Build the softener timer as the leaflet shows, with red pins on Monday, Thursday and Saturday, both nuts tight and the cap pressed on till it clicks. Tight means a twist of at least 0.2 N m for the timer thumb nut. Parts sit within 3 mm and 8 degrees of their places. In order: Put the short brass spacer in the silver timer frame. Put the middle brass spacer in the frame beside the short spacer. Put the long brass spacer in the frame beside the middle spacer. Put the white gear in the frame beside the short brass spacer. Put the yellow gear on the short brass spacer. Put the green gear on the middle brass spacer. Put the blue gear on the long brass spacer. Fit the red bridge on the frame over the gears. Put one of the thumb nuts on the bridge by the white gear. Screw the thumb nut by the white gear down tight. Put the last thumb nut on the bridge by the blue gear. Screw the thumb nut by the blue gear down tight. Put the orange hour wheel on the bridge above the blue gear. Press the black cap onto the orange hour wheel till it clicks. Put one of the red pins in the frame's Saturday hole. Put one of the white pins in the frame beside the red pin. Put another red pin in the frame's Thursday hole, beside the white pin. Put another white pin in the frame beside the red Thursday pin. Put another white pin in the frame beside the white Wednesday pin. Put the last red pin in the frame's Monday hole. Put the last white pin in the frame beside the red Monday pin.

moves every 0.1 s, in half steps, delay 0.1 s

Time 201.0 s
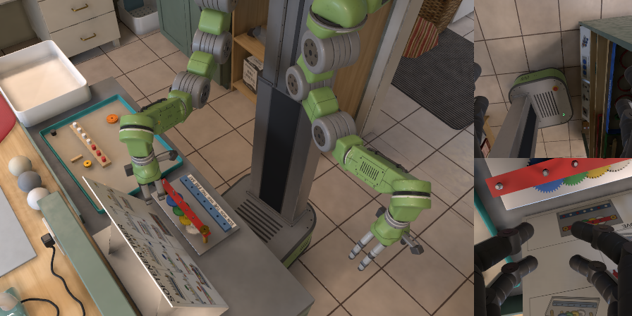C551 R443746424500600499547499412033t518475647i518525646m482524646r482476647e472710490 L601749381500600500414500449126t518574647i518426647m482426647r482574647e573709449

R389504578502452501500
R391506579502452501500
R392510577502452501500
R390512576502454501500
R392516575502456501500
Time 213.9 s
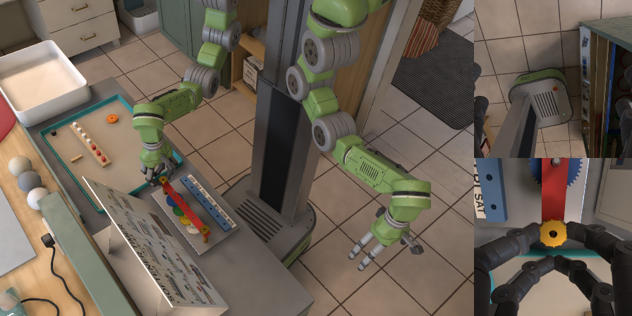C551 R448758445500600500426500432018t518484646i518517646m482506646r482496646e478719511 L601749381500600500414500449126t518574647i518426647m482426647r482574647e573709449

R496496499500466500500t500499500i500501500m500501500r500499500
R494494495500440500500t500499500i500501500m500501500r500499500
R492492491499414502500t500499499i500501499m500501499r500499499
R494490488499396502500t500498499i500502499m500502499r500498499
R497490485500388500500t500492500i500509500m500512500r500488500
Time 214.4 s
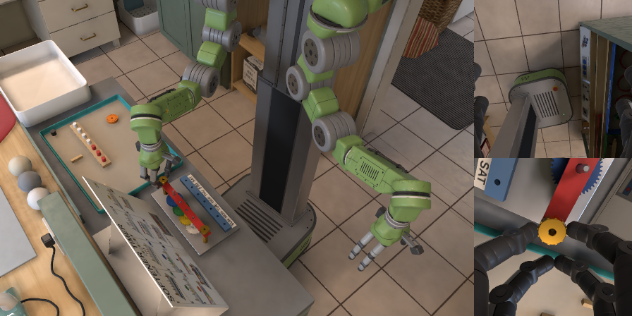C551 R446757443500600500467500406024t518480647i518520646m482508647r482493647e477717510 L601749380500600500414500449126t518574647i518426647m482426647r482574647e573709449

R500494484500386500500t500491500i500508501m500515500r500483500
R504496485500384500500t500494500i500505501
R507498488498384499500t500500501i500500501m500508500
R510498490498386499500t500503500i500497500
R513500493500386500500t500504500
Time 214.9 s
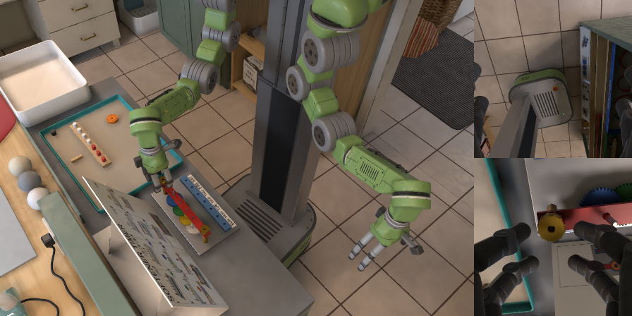C551 R447756438500600500564500423038t518473647i518527647m482523647r482477647e477711507 L601749380500600500414500449126t518574647i518426647m482426647r482574647e573709449

R515498494499386502500
R515498497499386502500t500501500
R517498501500386500500
R519500505500386500500
R517500508498386499500
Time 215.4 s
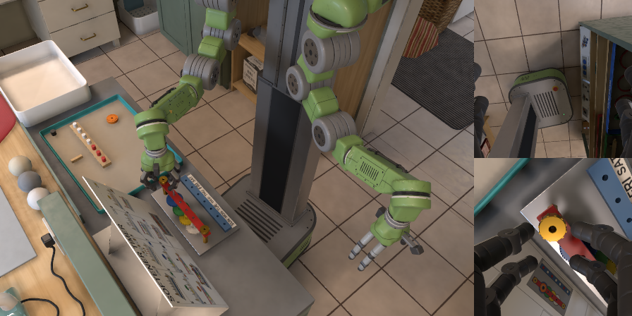C551 R451756437500600500599500514033t518476646i518524647m482524647r482476647e478707508 L601749381500600500414500449126t518574647i518426647m482426647r482574647e573709449

R514500511500384500500
R513498516500384500500
R512498517500386500500e507494513
R508498519500386500500e504504514
R503498518500386500500e503508512
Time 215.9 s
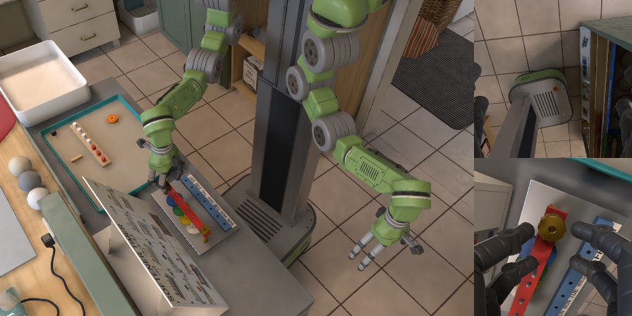C551 R455756440500600500540500592033t518476646i518524647m482524647r482476647e481704511 L601749381500600500414500449126t518574647i518426647m482426647r482574647e573709449

R501500518500386500500e503506512
R497500520500386500500e503506512
R494502521500384500500e501506511
R491506518500384500500e500512510 Le500498500
R489508514500384500500e498504506
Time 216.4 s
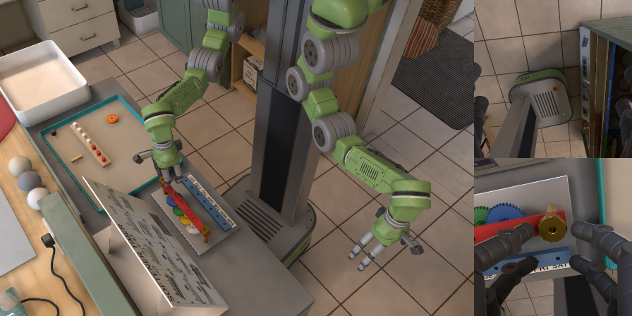C551 R454756444500600500442500582033t518476646i518524647m482524647r482476647e481706515 L601749380500600500414500449126t518574647i518426647m482426647r482574647e573709449

R487510513500394500500e498504503
R491506508500430500500e497506500 Le500498500
hold
hold
hold
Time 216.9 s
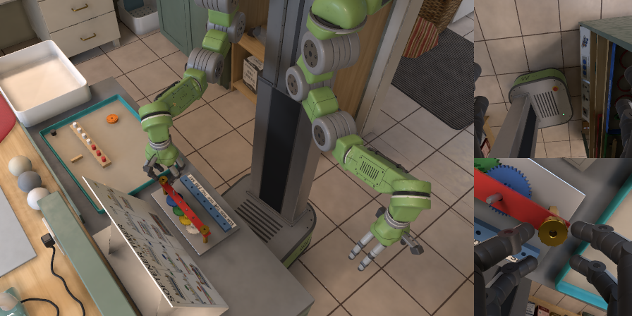C551 R452758445500600500406500533033t518476646i518524647m482524647r482476647e481708516 L601749380500600500414500449126t518574647i518426647m482426647r482574647e573708449

Rt500503500i500497500m500497500r500503500
R499498504500502500500t500505500i500495500m500495500r500505500
R499498504500506500500i500495500m500495500r500505500
R503498502500516500500t500505500i500495500m500495500r500505500
R507498498500552500500t500501500i500499500m500499500r500501500
R512498494500594500500t500504499i500494498m500495498r500505498
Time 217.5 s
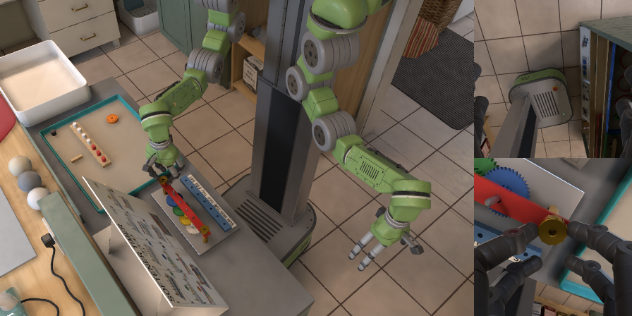C551 R453758445500600500409500542023t518481647i518520647m482519647r482482647e481708516 L601749381500600500414500449126t518574647i518426647m482426647r482574647e573708449

R512500492500616500500t500507497i500489496m500490496r500509496
R510500488500620500500t500509496i500487495m500488495r500512495
R507500485500622500500t500508497i500489496r500509497
R503498484500622500500t500509497i500488496m500494498r500506498
R498498483499622502500r500503500
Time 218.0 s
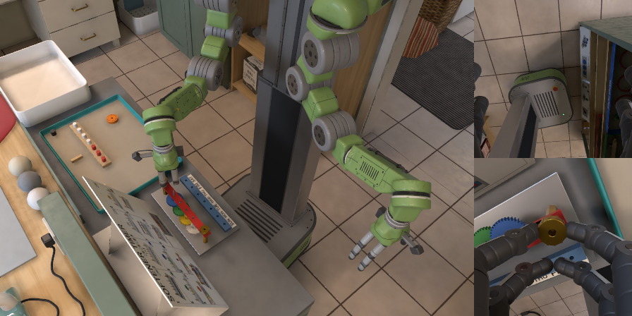C551 R455758442500600500489500599019t518482646i518517646m482507642r482493642e481713513 L601749380500600500414500449126t518574647i518426647m482426647r482574647e573708449

R494498485499620502500m500498500
R492498488500620500500
R488498490498620499500
R483500492500622500500
R483500496500622500500e493502489
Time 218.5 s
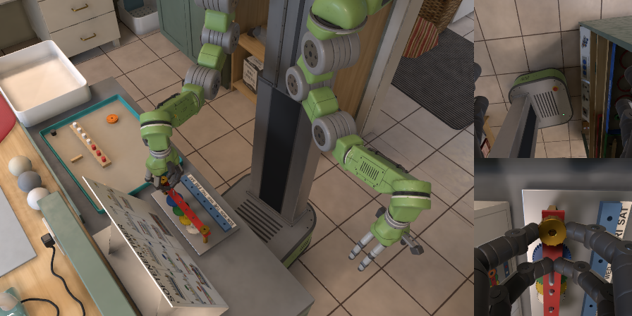C551 R453758438500600500582500557019t518482646i518518646m482507643r482493643e479717507 L601749380500600500414500449126t518574647i518426647m482426647r482574647e573708449

R483498499500622500500e493496492
R482498503499622502500e495500496
R481500508500622500500e496502499
R483500512500620500500e496500502
R486500514500620500500e498500506
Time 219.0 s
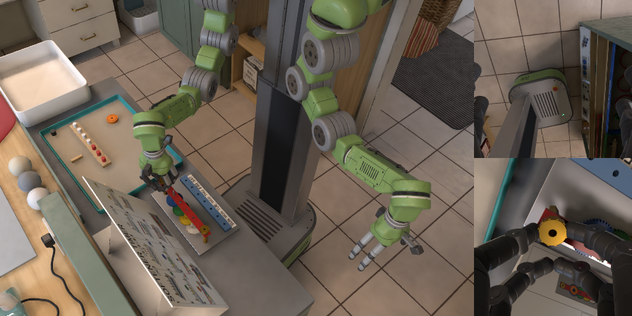C551 R448758437500600500589500454019t518483646i518518646m482507643r482493643e477718506 L601749380500600500414500449126t518574647i518426647m482426647r482574647e573708449

R489500517500622500500e499502507
R492498519500622500500e501502511
R495498522500622500500e501502511
R498500522500620500500e504500514
R504500521500620500500e504500514
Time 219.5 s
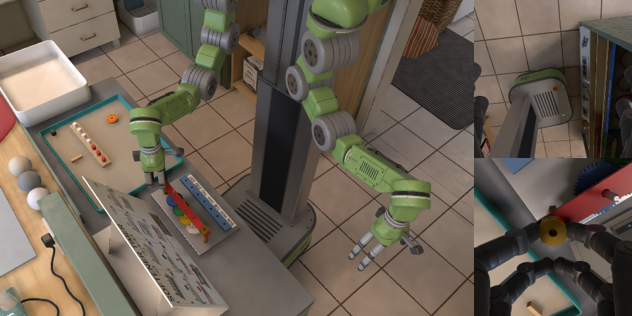C551 R446758441500600500502500400019t518483646i518518646m482507643r482493643e477718508 L601749380500600500414500449126t518574647i518426647m482426647r482574647e573708449

R508500519500620500500e506502515
R509500517500614500500e506506512
R506500512500574500500e502506507
R503498505500530500500e500502500
hold
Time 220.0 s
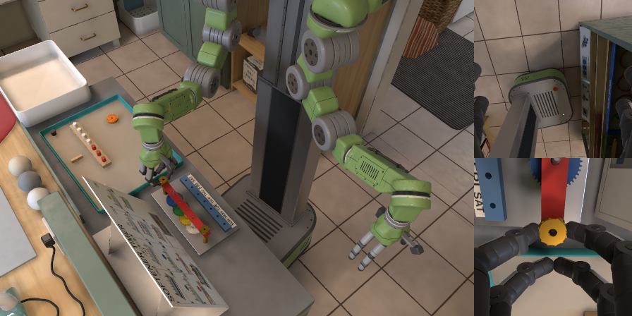C551 R448758445500600500426500432019t518483646i518518646m482507643r482493643e478719512 L601749381500600500414500449126t518574647i518426647m482426647r482574647e573708449

hold
R500498503500494500500t501506498i499490497r500501499
R499498502500486500500t500502499i500497499m500499500r500501500
R496496499500466500500t500499500i500501500m500501500r500499500
R494494495500442500500t500499500i500501500m500502500
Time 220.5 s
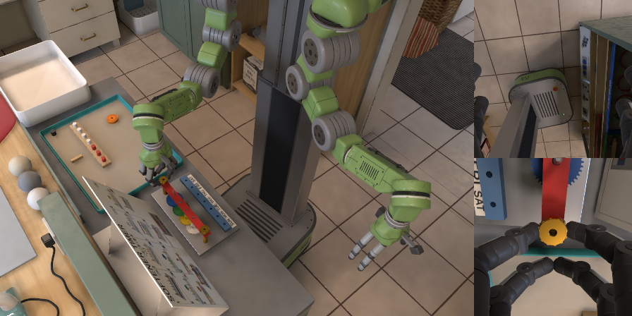C551 R447758445500600500430500429020t518482646i518518646m482507643r482493643e478719511 L601749381500600500414500449126t518574647i518426647m482426647r482574647e573708449

R495492491500414500500t500498500i500502500m500502500r500498500
R494490488500394500500t500498500i500502500m500503500r500497500
R496490486498386499500t500495500i500505500m500508501r500492501
R498494486498386499500i500504500m500511502r500488502
R503496487500386500500t500498500i500502500m500511503r500488503
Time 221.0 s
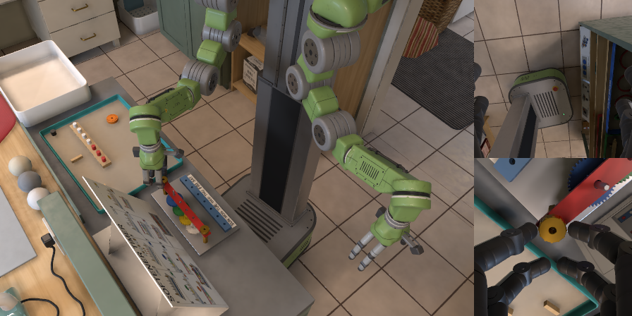C551 R446756441500600500506500400029t518478646i518523647m482513643r482488644e477714509 L601749380500600500414500449126t518574647i518426647m482426647r482574647e573708449

R507498488499384502500m500508502r500491502
R512498489500384500500m500505502
R513500490500384500500m500503501r500497501
R515498494498384499500
R517500498498386499500
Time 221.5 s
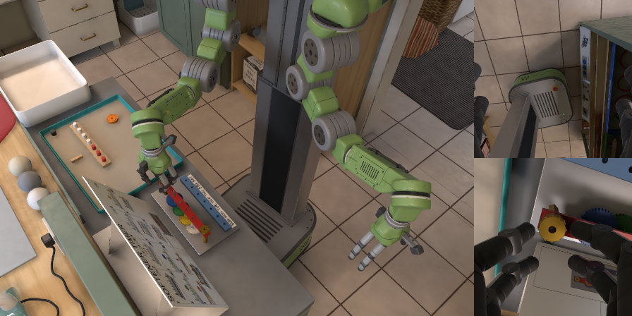C551 R449756437500600500589500454031t518476646i518524647m482523646r482477646e477709507 L601749380500600500414500449126t518574647i518426647m482426647r482574647e573708449

R517498501500386500500m500501500
R517500504500384500500
R517498508499384502500
R516500512500384500500
R513498516500386500500
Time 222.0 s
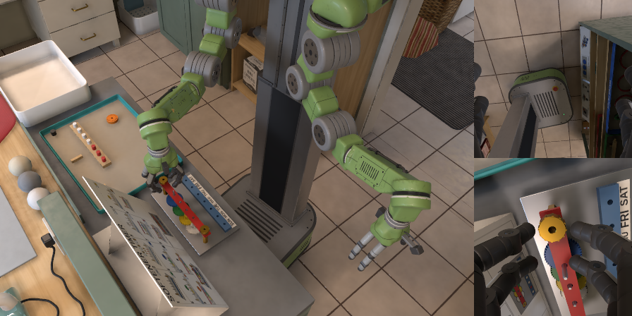C551 R453756438500600500585500552031t518477646i518524647m482524646r482476647e479705509 L601749380500600500414500449126t518574647i518426647m482426647r482574647e573708449

R510498516500386500500e507498513
R508500519498384499500e504506514
R505500519500384500500e504508514
R499498520500384500500e503508512
R497500520500384500500e501510511 Le500500500
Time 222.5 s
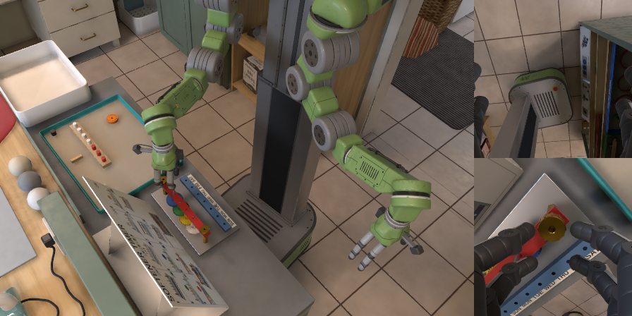C551 R455756441500600500499500600031t518477646i518524647m482524646r482476647e481705513 L601749381500600500414500449126t518574647i518426647m482426647r482574647e573708449

R492502519500386500500
R491506518500386500500
R488508516500384500500
R488508511500392500500
R491506508500430500500
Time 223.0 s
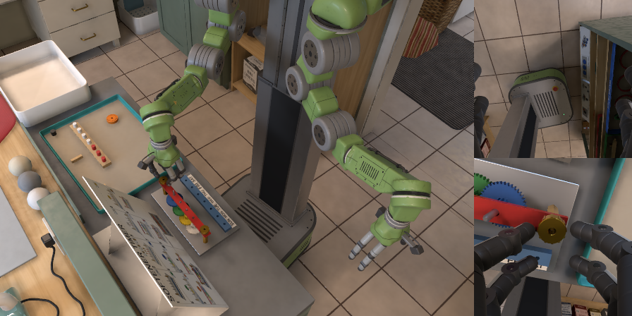C551 R453757445500600500414500551031t518477646i518524647m482524646r482476647e482704516 L601749381500600500414500449126t518574647i518426647m482426647r482574647e573708449

R496502505500472500500
hold
hold
R500498503500502500500t500502500i500497500m500498500r500503500
R499498502t500504500i500495500m500495500r500505500
R499498502500506500500t500504500r500505500e498512496 Le500498500
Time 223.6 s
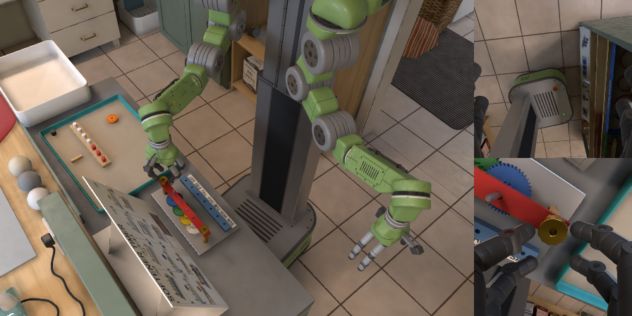C551 R452758446500600500405500532031t518477646i518523646m482524646r482477647e481703517 L601749380500600500414500449126t518574647i518426647m482426647r482574647e573708449

R502498501500516500500t500504500i500495500m500495500r500505500
R508498499500552500500t501500500i500499500m500498500r500501500
R512498494500592500500t500503499i500495498m500496498r500505498
R513500490500616500500t500507498i500490496m500492497r500509497
R510500488500620500500t500509497i500487495m500489496r500512495
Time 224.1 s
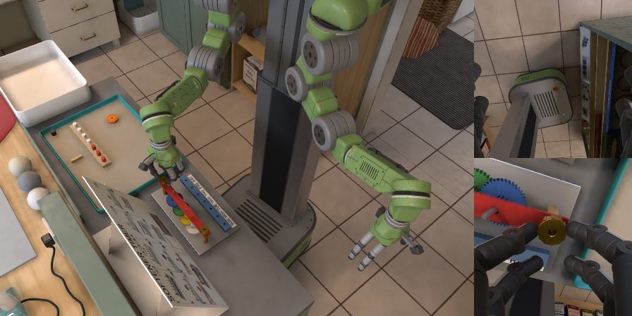C551 R453758445500600500423500563023t519480646i518519647m482518646r482482646e481706516 L601749381500600500414500449126t518574647i518426647m482426647r482574647e573708449

R508500486500620500500
R504498485500620500500t500509497i500487496m500493498r500507498
R500498484499620502500i500487496r500503500e495512483
R496498486499620502500
R493500487500618500500
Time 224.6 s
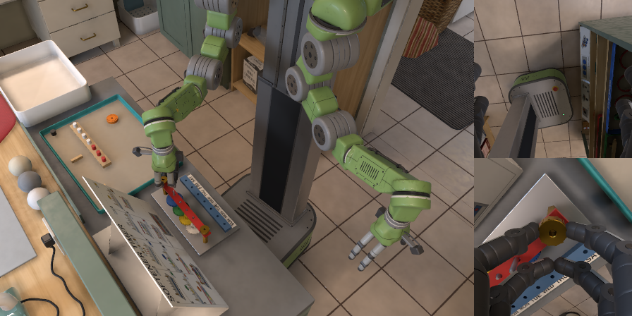C551 R455758440500600500518500598019t518483646i518518646m482508643r482494642e481711511 L601749380500600500414500449126t518574647i518426647m482426647r482574647e573708449

R489500488498620499500
R486498492500620500500
R484498495500620500500
R483500496500620500500
R482500501499620502500
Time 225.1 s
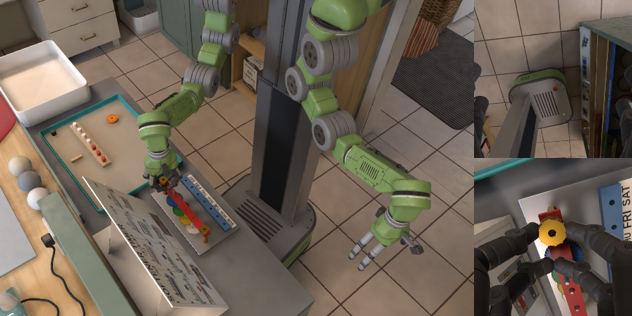C551 R452758437500600500595500532019t518482646i518517646m482507643r482494643e478715507 L601749381500600500414500449126t518574647i518426647m482426647r482574647e573708449

R482500506499618502500
R483500509500620500500e494506501
R484500513500620500500e495498503
R488500516500620500500e498498509
R491500518500620500500e500502510
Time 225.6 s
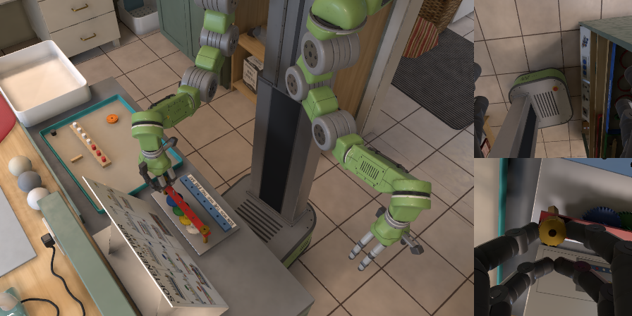C551 R448758438500600500573500432019t518482646i518517646m482507643r482494643e476718506 L601749380500600500414500449126t518574647i518426647m482426647r482574647e573707449

R492498519500620500500e500502510
R497500520500618500500e502502514
R501500521500620500500e506500515
R505500519500620500500
R508500519500612500500
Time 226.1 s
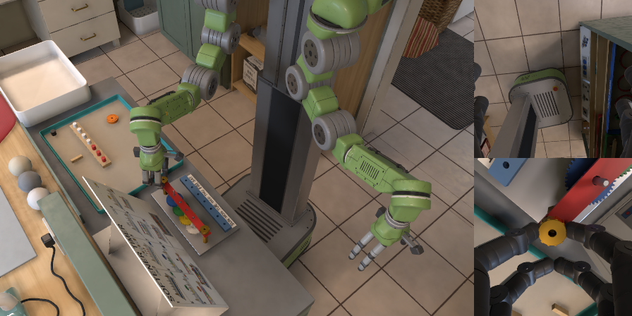C551 R446758442500600500477500403019t518482646i518517646m482507643r482494643e477718509 L601749380500600500414500449126t518574647i518426647m482426647r482574647e573707449

R506500512500572500500
R502500507500530500500
hold
hold
R499498502500494500500t500506498i499490497
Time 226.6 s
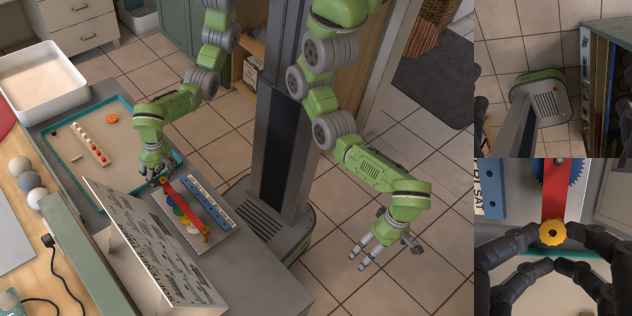C551 R447758444500600500429500429019t518482646i518517646m482507643r482494643e478721511 L601749380500600500414500449126t518574647i518426647m482426647r482574647e572707449

R499498502500486500500t500502499i500496499m500499500r500501500
R496496499500464500500t500499500i500501500m500501500r500499500
R494494495500440500500t500499500i500501500r500498500
R495490491500412500500t500498500i500502500m500502500r500498500
R496490486500390500500t500498500i500502500m500503500r500497500
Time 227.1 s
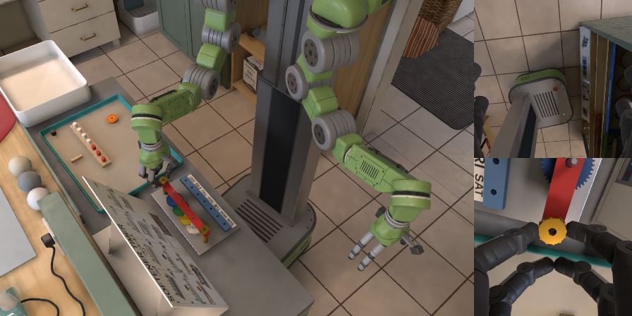C551 R447758444500600500449500414022t518481646i518519647m482508643r482493643e477719510 L601749381500600500414500449126t518574647i518426647m482426647r482574647e572707449

R500492484500380500500t500495500i500505500m500508501r500492501
R503494484500378500500m500511502r500488502
R507496485498378499500t500498500i500503500m500511503r500488503
R510498488498378499500m500508502r500491502
R513500490498376499500m500505502r500495502
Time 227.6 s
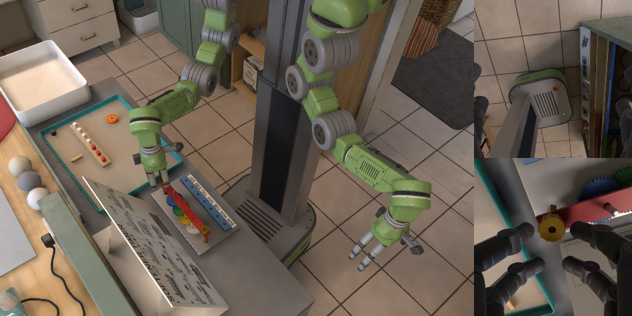C551 R447756439500600501547500412033t518476647i518524647m482518645r482482645e477713507 L601749380500600500414500449126t518574647i518426647m482426647r482574647e572707449

R515498494499376502500m500503501r500497501
R515498497499378502500
R518498499500378500500
R517498504500378500500m500501500
R518500509500378500500
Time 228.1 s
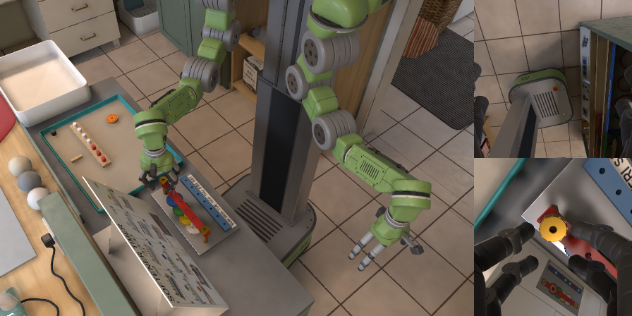C551 R451756437500600500600500502032t518476647i518524647m482523646r482477647e478709507 L601749381500600500414500449126t518574647i518426647m482426647r482574647e572707449

R516500512500378500500
R514498514500378500500
R511498519500378500500
R508500522500376500500e506494518
R504500521500376500500e503504515
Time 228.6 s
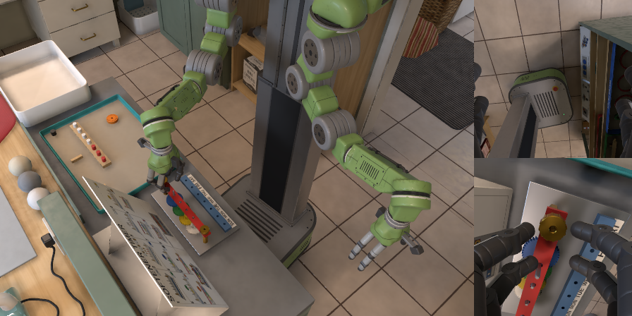C551 R455756439500600500545500589032t518476647i518524647m482524647r482477647e481705511 L601749381500600500414500449126t518574647i518426647m482426647r482574647e572707449

R499500520500378500500e503510512
R494502521500378500500e501508511
R491506521501378498500e500512510 Le500498500
R488508516501376498500e498504509
R487508513500384500500e498504506
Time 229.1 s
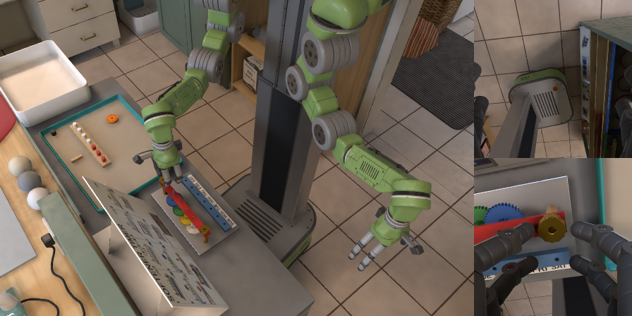C551 R454757444500600500441500581032t518476647i518524647m482524647r482477647e481707515 L601749380500600500414500449126t518574647i518426647m482426647r482574647e572707449

R491504508500426500500e499502504
R497502507500470500500e499504502
hold
R500500503
Rt500503500i500497500m500497500r500503500
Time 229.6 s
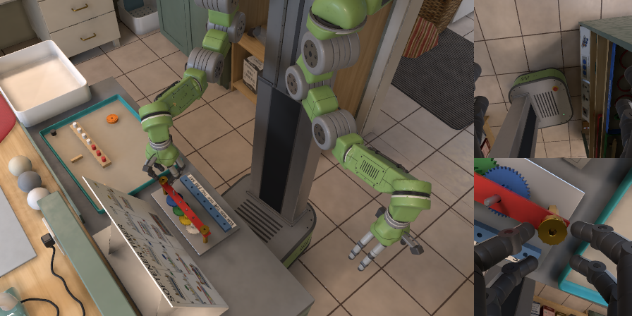C551 R452758446500600500407500537032t518476647i518524647m482524647r482477647e481707516 L601749380500600500414500449126t518574647i518426647m482426647r482574647e572707449

R500500503500502500500t500505500i500495500m500495500r500505500
R500500503500504500500i500495500
R500498503500506500500t500505500i500495500m500495500r500505500
R502498501500514500500t500501499i500498499m500498499r500502499
R507498498500552500500t500504498i500493498m500494498r500506498
R511500493500594500500t500508497i500489496m500490496r500510496
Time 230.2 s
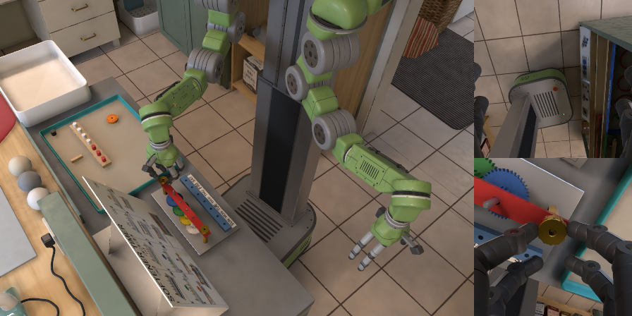C551 R452758445500600500409500542023t518481647i518520647m482518646r482482646e481708516 L601749381500600500414500449126t518574647i518426647m482426647r482574647e572707449

R512500489499616502500t500509497i500488495m500489496r500511496
R510498488499620502500t500509497i500488496
R506498487500620500500i500488496m500495499r500505499
R503498484498620499500m500498500
R498498483500620500500
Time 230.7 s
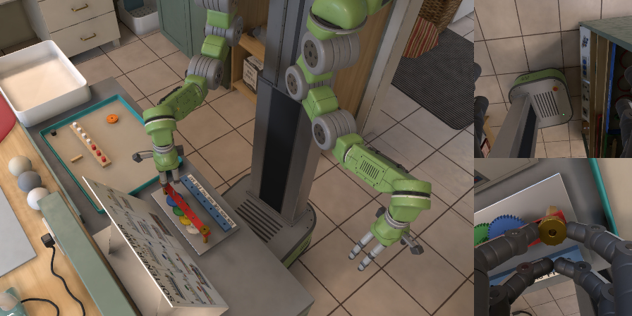C551 R455758442500600500482500598019t518482646i518518646m482507642r482493642e481713513 L601749380500600500414500449126t518574647i518426647m482426647r482574647e572707449

R494498485500618500500
R492500488500620500500
R488498490499620502500
R486498492499620502500
R484498495500620500500
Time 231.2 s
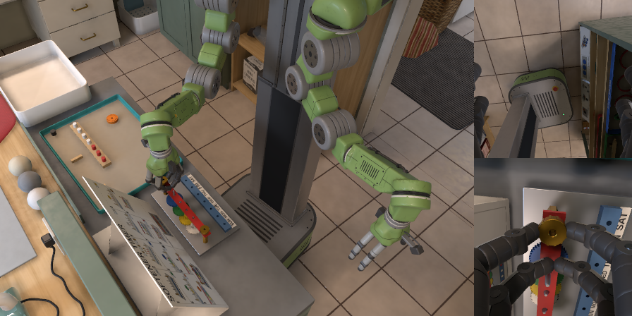C551 R454758438500600500570500571019t518483646i518518646m482508643r482494643e479717507 L601749381500600500414500449126t518574647i518426647m482426647r482574647e572707449

R483498499500620500500e492502491
R482498503500620500500e494494498
R482500506500620500500e496496502
R484500510500620500500e496502502
R486498514500620500500e498502506
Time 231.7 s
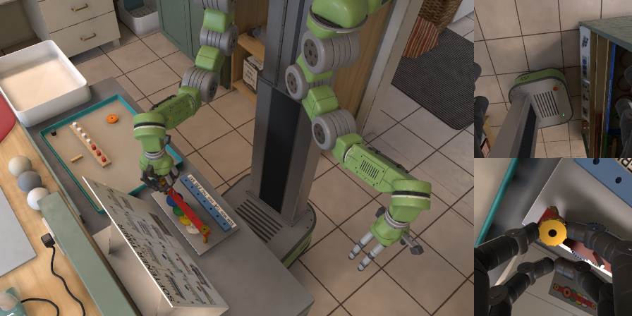C551 R449758437500600500593500463019t518483646i518518646m482508643r482494643e477718505 L601749381500600500414500449126t518574647i518426647m482426647r482574647e572707449

R488498516500620500500e498502509
R491500518500620500500e500502510
R495500519500620500500e500502513
R499498520500620500500e503500515
R502498520500620500500e507498516 Le500500500
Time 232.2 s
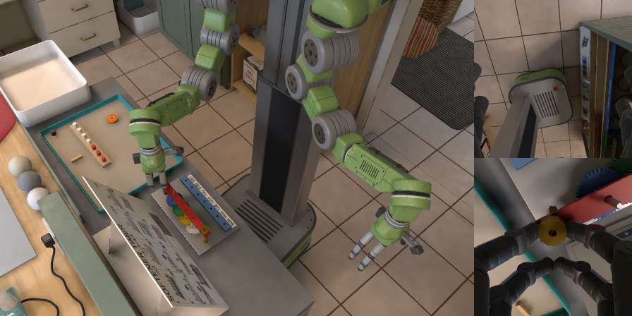C551 R446758441500600500512500401019t518482646i518517646m482508643r482494643e476719508 L601749381500600500414500449126t518574647i518426647m482426647r482574647e572707449

R505500519500620500500e506504515
R509500517500612500500e504510511
R507498511500574500500e505508507
hold
R500500503
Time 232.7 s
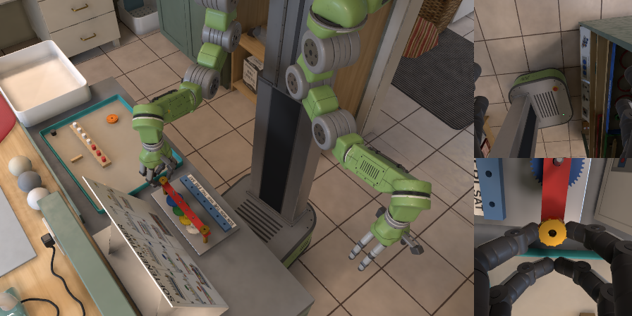C551 R448758445500600500427500432019t518482646i518517646m482508643r482494643e478720511 L601749381500600500414500449126t518574647i518426647m482426647r482574647e572707449

hold
Rt500507498i500491497r500501499
R499498502500496500500t500502499i500497499m500499500r500501500
R499498502500488500500t500499500i500501500m500501500r500499500
R496496499500466500500t500499500m500502500r500498500
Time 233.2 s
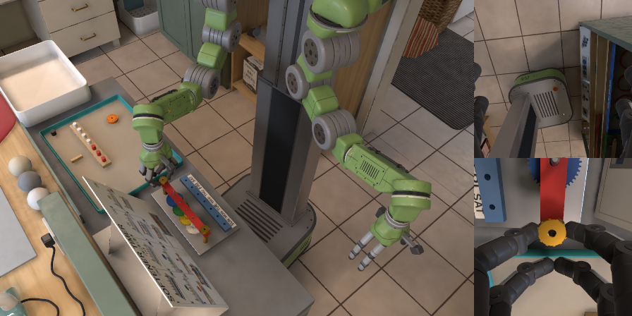C551 R447758444500600500427500432020t518481646i518518646m482508643r482493643e478720511 L601749381500600500414500449126t518574647i518426647m482426647r482574647e572707449

R495494496500442500500t500498500i500502500m500503500r500498500
R493490492500414500500t500498500i500502500m500503500r500497500
R494490488500396500500t500495500i500505500m500508501r500492501
R497492485499386502500i500505500m500510502r500488502
R500494484499386502500t500498500i500503500m500511503r500488503
